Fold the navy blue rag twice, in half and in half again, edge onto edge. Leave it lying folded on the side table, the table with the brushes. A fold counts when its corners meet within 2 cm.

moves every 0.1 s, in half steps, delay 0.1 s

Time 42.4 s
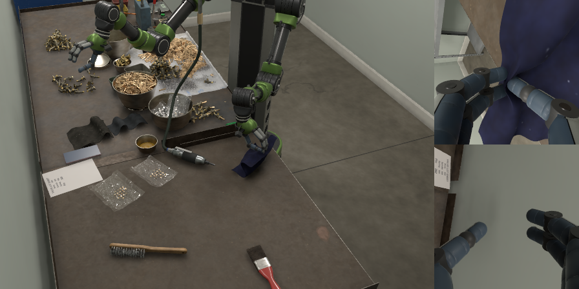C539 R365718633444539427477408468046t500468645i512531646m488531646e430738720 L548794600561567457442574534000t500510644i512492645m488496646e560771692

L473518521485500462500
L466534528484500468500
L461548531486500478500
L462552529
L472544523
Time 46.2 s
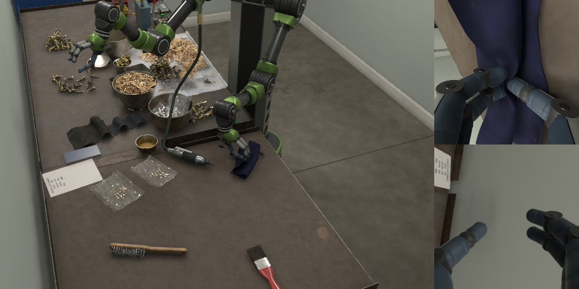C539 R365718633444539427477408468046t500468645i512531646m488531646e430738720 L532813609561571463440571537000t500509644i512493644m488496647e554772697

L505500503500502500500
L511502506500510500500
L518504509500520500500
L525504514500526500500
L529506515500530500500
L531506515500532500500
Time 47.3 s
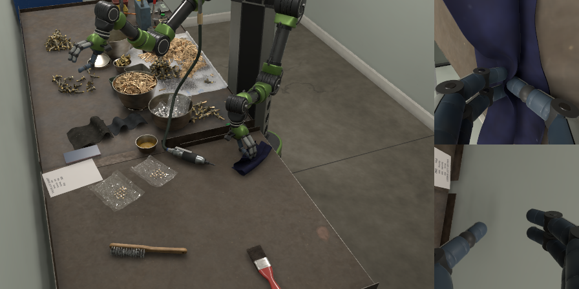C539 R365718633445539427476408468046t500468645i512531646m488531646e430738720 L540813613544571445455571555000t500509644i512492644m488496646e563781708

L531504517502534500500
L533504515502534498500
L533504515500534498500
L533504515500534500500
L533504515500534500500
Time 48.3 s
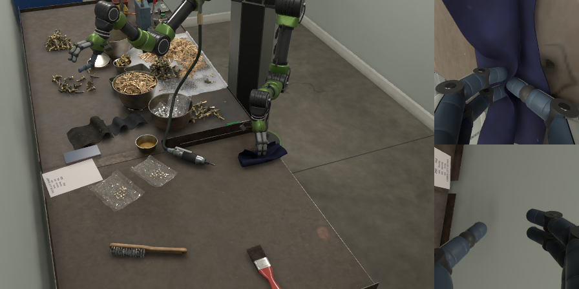C539 R365718633444539427477408469046t500468645i512531646m488531646e430738720 L551814618511570430489571569000t500508644i512492644m488496646e575787723

L516504507
hold
hold
hold
Lt500478488i500487502m500492499
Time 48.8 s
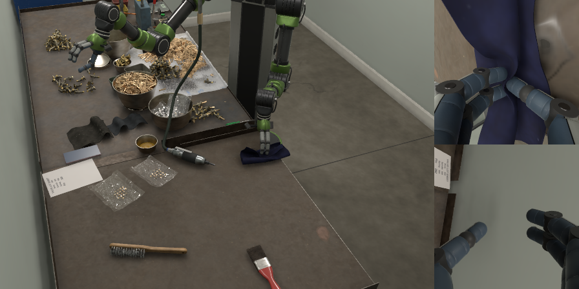C539 R365718633444539427477408469046t500468645i512531646m488531646e430738720 L554814619503571429496571570000t500508644i512492644m488496646e577788725

Li500486503m500491500
Lt500480489i500480505m500483504
Li500480503m500481503
Li500480502m500482502
Li500483499m500484500
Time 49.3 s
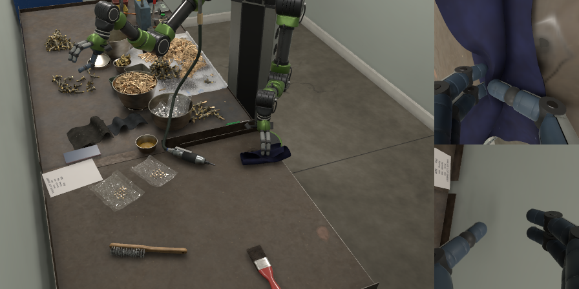C539 R365718633444539427477408468046t500468645i512531646m488531646e430738720 L554814619503571430496571571001t500488633i512467650m488473650e577788725

Li500484498m500485499
Li500485497m500486498
Li500488498m500486498
Lm500486497
hold
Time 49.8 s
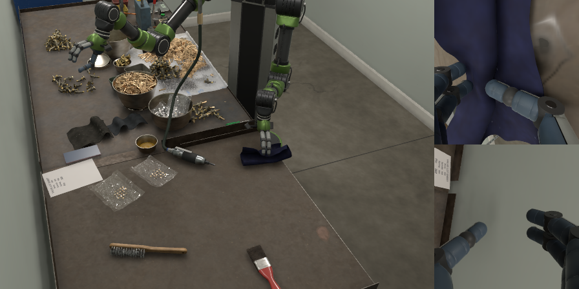C539 R365718633444539427477408468046t500468645i512531646m488531646e430738720 L554814619503571430496571571023t500487632i512445647m488450649e577788725

hold
hold
hold
hold
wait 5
L499498516t500512506i500522500m500522500
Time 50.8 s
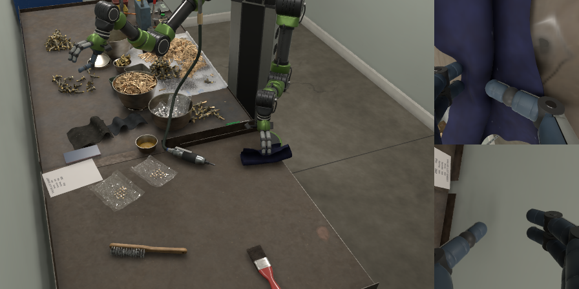C539 R365718633444539427477408468046t500468645i512531646m488531646e430738720 L554814619503571430496571571027t500487632i512443647m488443647e577788725

L495494531t500548514i500516500m500516500
L492486546t500553512
L491478550498500500500
L491478552494500501500t500531502m500501500
L490476548490500502500t500528501
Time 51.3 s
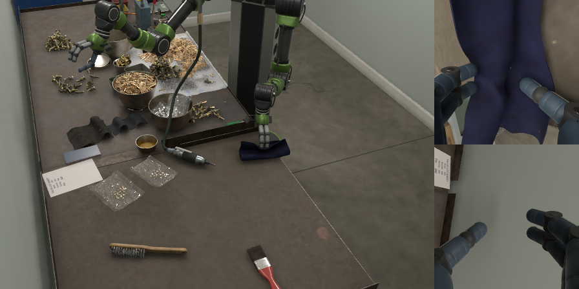C539 R365718634444539427477408469046t500468645i512531646m488531646e430738720 L552810627503570429496571570051t500526644i512458647m488458647e578789730

L491468544488500502500t500526500
L493460540488500500500t500522499
L494456538486500500500
L496452533484498503500t500504500i500502500m500502500
L496454525487490508500t500481500i500510499m500509499
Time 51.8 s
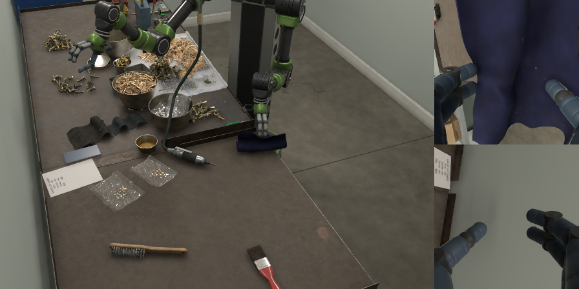C539 R365718633444539427477408468046t500468645i512531646m488531646e430738720 L550802636503563423495577563080t500556644i512459647m488459647e581790739

L499458516493482516500t500467497i500518497m500518497
L498464511496478521500t500463494i500522496m500522496
L499466506496476523500t500504501i500491501m500492501
L501468504496476521500i500484502
L501472504497478519500
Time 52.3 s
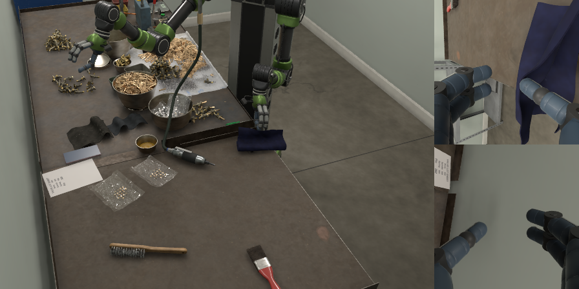C539 R365718633444539427477408468046t500468645i512531646m488531646e430738720 L550794639506559420477579557043t500530644i512470646m488470646e582790742

L501480504500486512500m500493500
hold
L500496502500498502500
hold
hold
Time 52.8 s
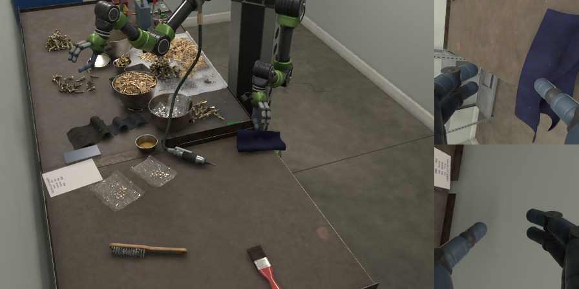C539 R365718633444539427477408468046t500468645i512531646m488531646e430738720 L550790639509560420467577554066t500542645i512459647m488459647e581790740

L502500502
hold
hold
hold
hold
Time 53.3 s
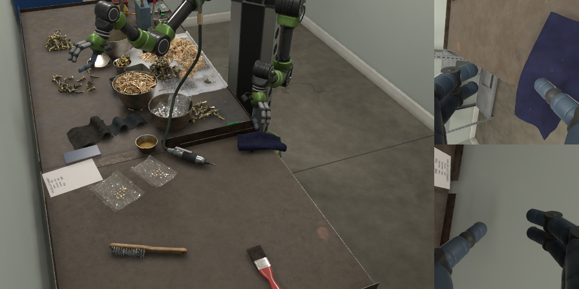C539 R365718633444539427477408468046t500468645i512531646m488531646e430738720 L550791639509560420467577554066t500542645i512459647m488459647e581790741

hold
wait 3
L500500500501494506500
L500500500504486513500
L498502498508480521500
L498502498513474526500
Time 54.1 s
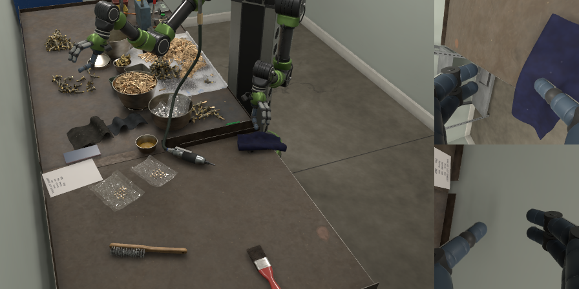C539 R365718633444539427477408468046t500468645i512531646m488531646e430738720 L549791639510561422460575553066t500542645i512459647m488459647e581790740

L498504498515472530500
L498502498516472532500
L498502498516472532500
L498502498518472531500
L498504498520472531500
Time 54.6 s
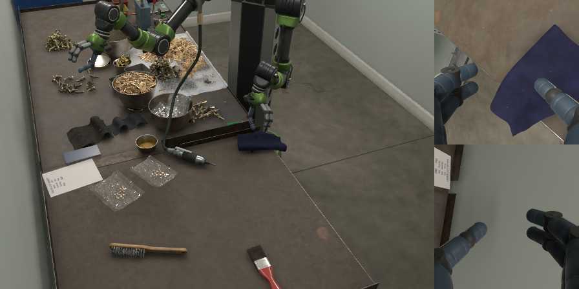C539 R365718633444539427477408468046t500468645i512531646m488531646e430738720 L549792638510572432434557550066t500542645i512459647m488459647e580789736

L499504496522474531500
L500502498521478525500
L500500498520482519500
L500500500517486515500
L500500500517486513500
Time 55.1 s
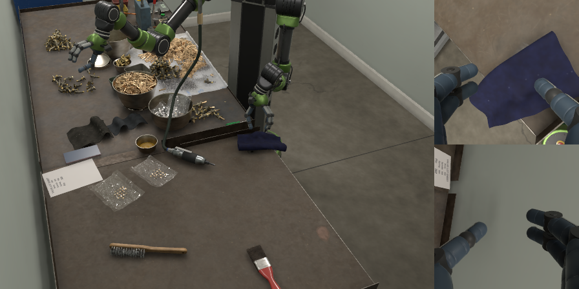C539 R365718633444539427477408468046t500468645i512531646m488531646e430738720 L548793638507584445417535544066t500542645i512459647m488459647e579789730

L500500498517486513500
L500502498517486513500
L500502498517486513500
L500502498515486514500
L500500500515486514500
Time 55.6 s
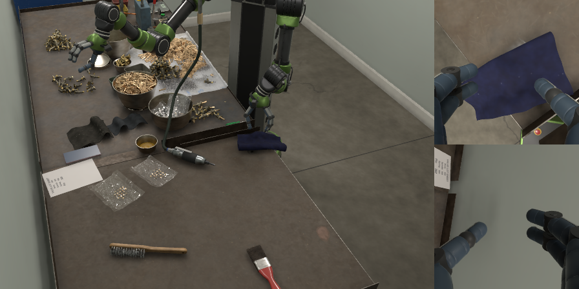C539 R365718633444539427477408468046t500468645i512531646m488531646e430738720 L547794638503590457410521538066t500542645i512459647m488459647e578788725

L500500500517486513500
L500500500517486513500
L500502498516486511500
L500506498516484509500
L500508498518484509500
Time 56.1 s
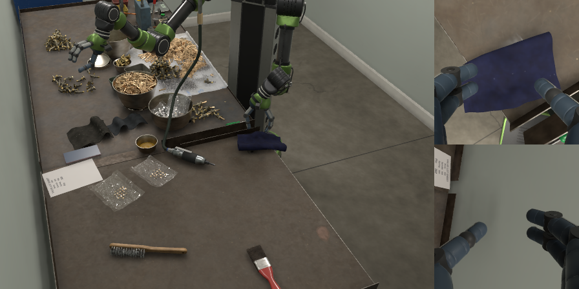C539 R365718633444539427477408468046t500468645i512531646m488531646e430738720 L547794638498595468405508529066t500542645i512459647m488459647e578787722

L500510500518484509500
L500512500517482507500
L502526500523478502500
L502542498528474499500
L500556498532470496500
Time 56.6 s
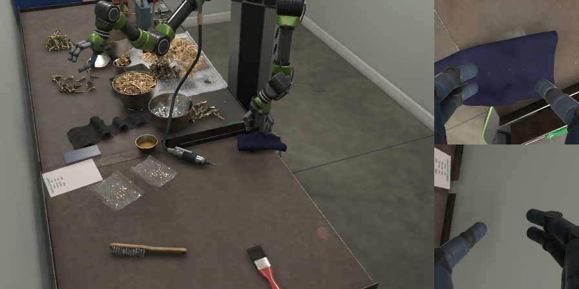C539 R365718633444539427477408468046t500468645i512531646m488531646e430738720 L547798637497599483401500516066t500542645i512459647m488459647e578786719

L500562498530472495500
L500562500520480497500
L500554502510490498500
L502536502
hold
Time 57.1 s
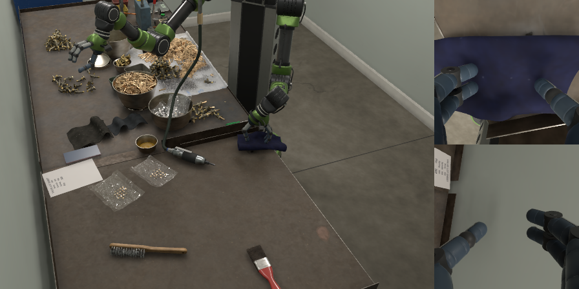C539 R365718633444539427477408468046t500468645i512531646m488531646e430738720 L547811637501600500400501500066t500542645i512459647m488459647e578786717

hold
L500500502
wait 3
L500500502
L500502502
hold
L501504496500498500500
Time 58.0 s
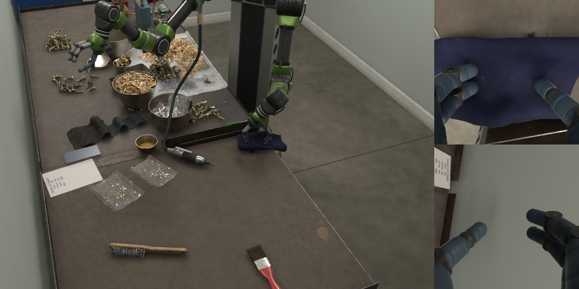C539 R365718633444539427477408468046t500468645i512531646m488531646e430738720 L547813637501600500400501500066t500542645i512459647m488459647e578786718

L502504489500492500500
L503504483500488500500
L502502479500486500500
L502502477500484500500
L502502477500484500500
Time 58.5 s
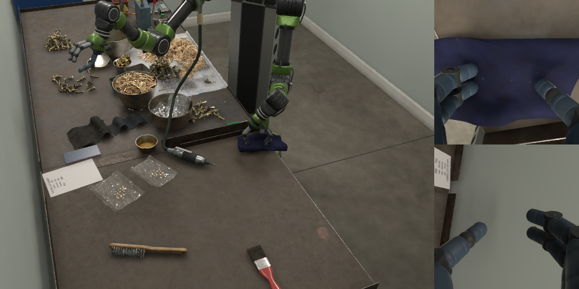C539 R365718633444539427477408469046t500468645i512531646m488531646e430738720 L547813635501600500400501494066t500542645i512459647m488459646e578786716

L501502484500488500500
hold
L502502498t500501500
L502502500498498502500
hold
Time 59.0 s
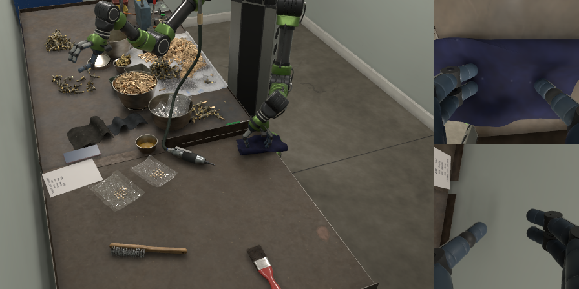C539 R365718633444539427477408468046t500468645i512531646m488531646e430738720 L547814631501600500401501487066t500542645i512459646m488459646e578785714

hold
hold
L503502493
L507502481500500500500m500501501
L510502462
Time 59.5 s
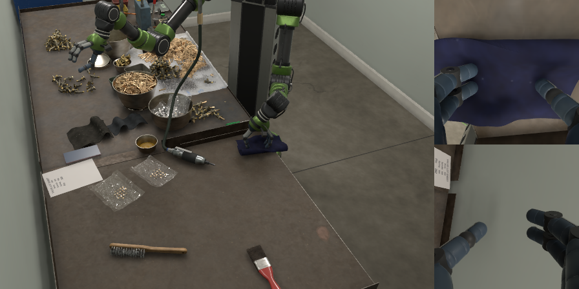C539 R365718633444539427477408469046t500468645i512531646m488531646e430738720 L547814631501600500401501486067t500542645i512459646m488459646e578785715

L513502447
L515502436500498500500
L517502432t500500501
L519502432
L519502432498498500500
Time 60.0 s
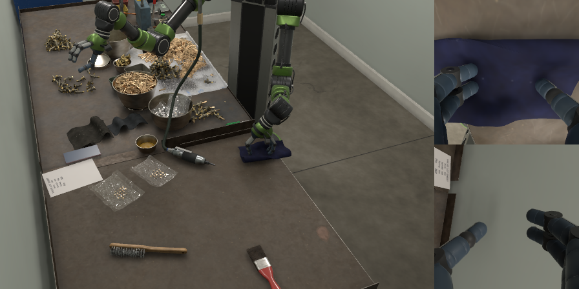C539 R365718633444539427477408468046t500468645i512531646m488531646e430738720 L550813618501600501401501485067t500543646i512459646m488459647e577781705

L519502432t500499500i500500501
L517502432498498500500
L515502436m500500499
L513502447500498500500
L510502464
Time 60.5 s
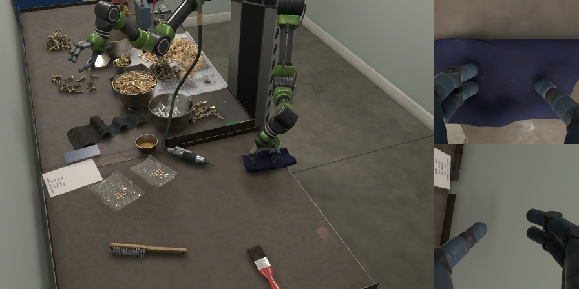C539 R365718633444539427477408468046t500468645i512531646m488531646e430738720 L553813603501600500401501483066t500542646i512459647m488459647e578774692

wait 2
Li500500499
L502502502t500500499
hold
L502498502t500496500i500504500m500504501
L500480502t500495500i500505500m500505500
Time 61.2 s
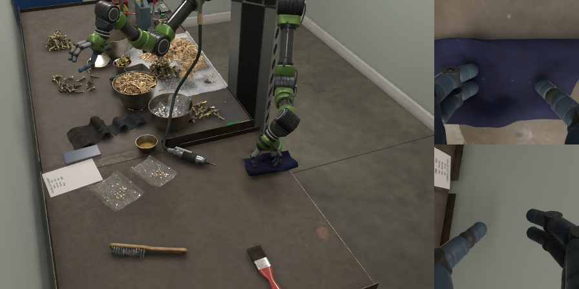C539 R365718633444539427477408468046t500468645i512531646m488531646e430738720 L554814600501600500402501483066t500542645i512459646m488459646e578772688

L501458504498502500500t500495500i500505500m500505500
L499436506498510498500t500495500i500505500m500505500
L498428513497518494500t500495500i500505500m500505500
L495434519494530489500t500499500i500501500m500501500
L494446523492536487500t500489498i500509499m500509499
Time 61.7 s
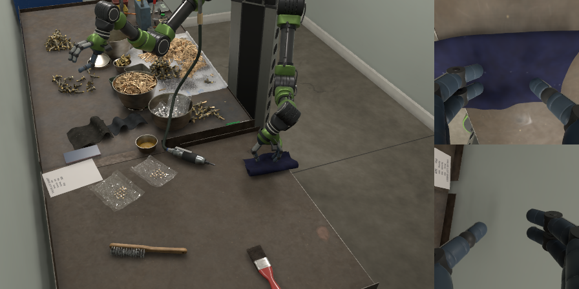C539 R365718633444539427477408468046t500468645i512531646m488531646e430738720 L554805600502600499401502488052t500535645i512466646m488466646e578771687

L496460521490532488500t500498500i500502500m500502500
L497472517488526490500t500492499i500506499m500507499
L498478514488522492500t500503501i500498501m500498501
L498480514488522492500
L498482514486520492500
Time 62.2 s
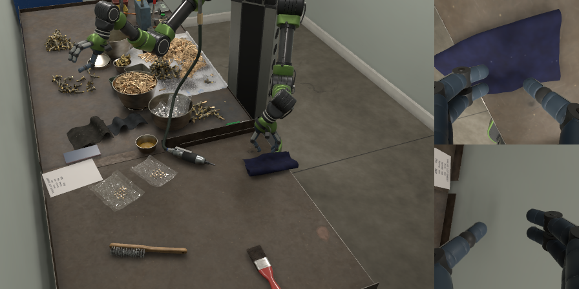C539 R365718633444539427477408468046t500468645i512531646m488531646e430738720 L553796604510599489401511510039t500528645i512471646m488472646e575772688

L498486514484518491500i500499500
L498490514484518491500
L498492514484518491500
L498494514484516491500
L500498514482516489500
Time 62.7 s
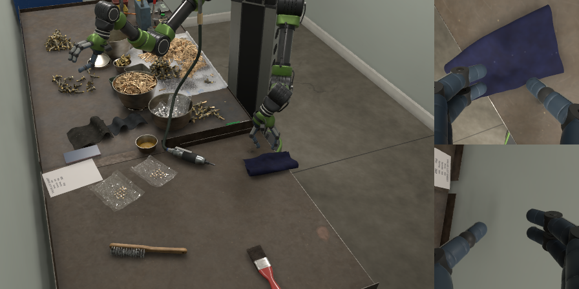C539 R365718633444539427477408468046t500468645i512531646m488531646e430738720 L553793607514596476404519522046t500532645i512469647m488469647e574774693

L500500514482516489500
L500502514481516487500
L499502516479520483500
L499502520478524477500
L500502524477528474500
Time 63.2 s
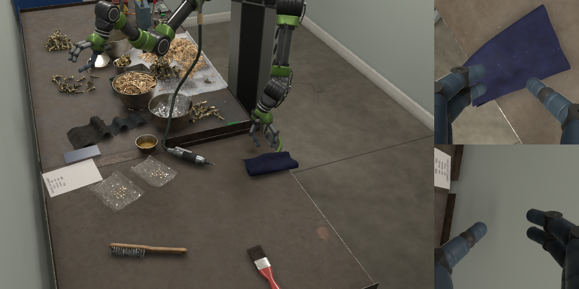C539 R365718633444539427477408468046t500468645i512531646m488531646e430738720 L553793609518590461410532531046t500532645i512469647m488469647e574779700

L500502524479528473500
L500504524481528471500
L500504524481528471500
L500504524483530471500
L500504524487530470500
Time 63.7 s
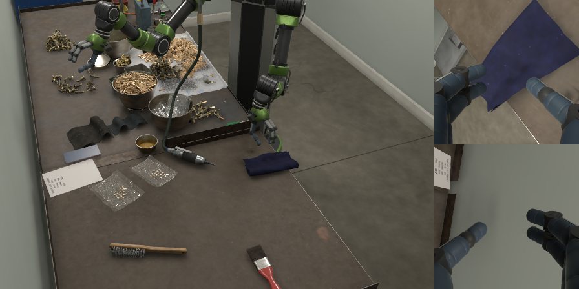C539 R365718633444539427477408468046t500468645i512531646m488531646e430738720 L552794613525578442427555541046t500532645i512469647m488469647e573783711

L500504524489530471500
L500504522489530471500
L500504522489530471500
L502504522491530471500
L502502522493530471500
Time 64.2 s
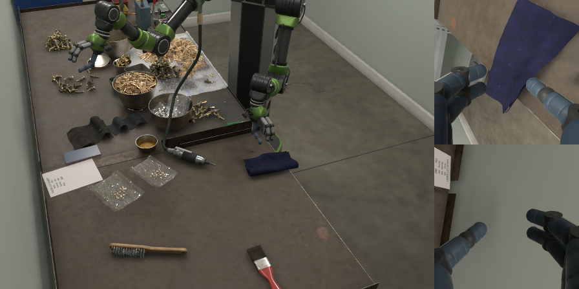C539 R365718633444539427477408468046t500468645i512531646m488531646e430738720 L552794618526565429452573549046t500532645i512469647m488469647e574786720

L502502522495528472500
L501502518498524478500
L502502514499520484500
L501500508500512490500
hold
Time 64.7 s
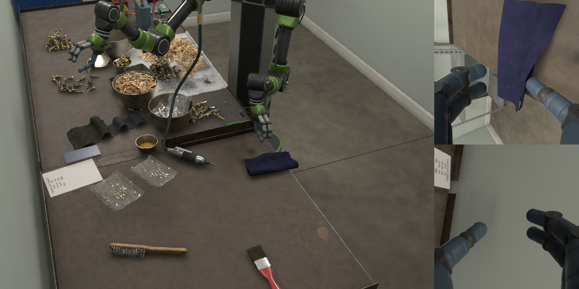C539 R365718633444539427477408468046t500468645i512531646m488531646e430738720 L552795622522558422477581554046t500532645i512469647m488469647e575788726

hold
hold
L501500496501492504500t500508500i500492500m500492500
L503500491500486510500t500510500i500490500m500490500
L503500483503478518500
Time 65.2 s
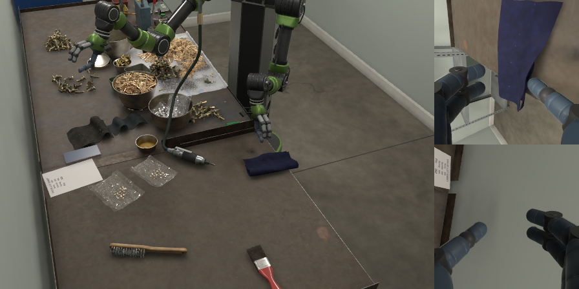C539 R365718633444539427477408468046t500468645i512531646m488531646e430738720 L552795622523558422478581554053t500536645i512465647m488465647e575788726

L502500479504472524500
L502498475506468525500
L502500475509466527500t500501500
L504498475511466527500
L504500475513466528500
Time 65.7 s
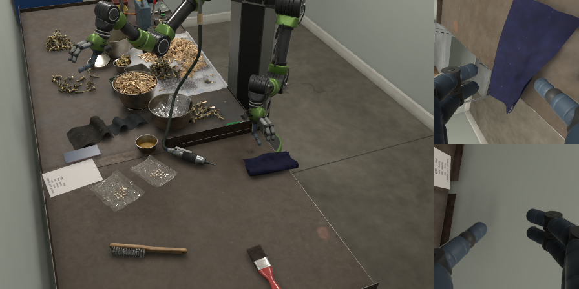C539 R365718633444539427477408468046t500468645i512531646m488531646e430738720 L552796617529566431453573550065t500542645i512459647m488460647e573786719

L504498475515466526500
L503498473517466526500
L503498473517466526500
L504500475517468526500
L504500479514472522500
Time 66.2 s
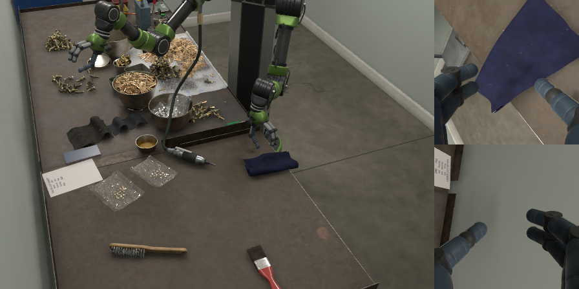C539 R365718633444539427477408468046t500468645i512531646m488531646e430738720 L553796611531579447428556542066t500542645i512459647m488459647e571782708

L503498483513478518500
L504498485513482514500
L502498487512482512500
L502500487512482512500
L502498487512482512500
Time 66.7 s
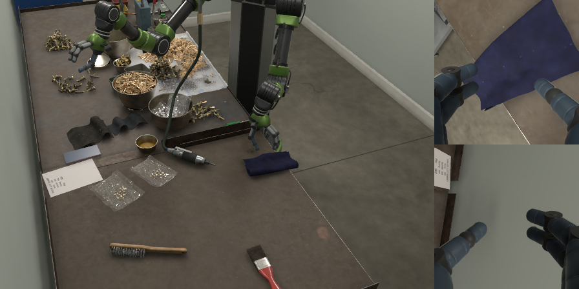C539 R365718633444539427477408468046t500468645i512531646m488531646e430738720 L553796608528588461416542533066t500542645i512459647m488459647e571778700

L504498487512484512500
L504498487512484512500
L504500487510482512500
L502498487510482510500
L502498487512482510500
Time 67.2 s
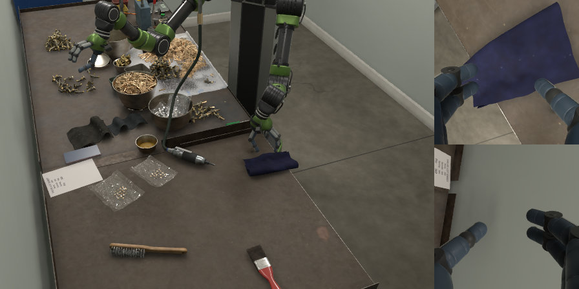C539 R365718633444539427477408468046t500468645i512531646m488531646e430738720 L554796605524593473408531525066t500542645i512459647m488459647e572775693

L502498487512482512500
L503498483513476516500
L504502479514470520500
L506506475514466522500
L508512474514464522500
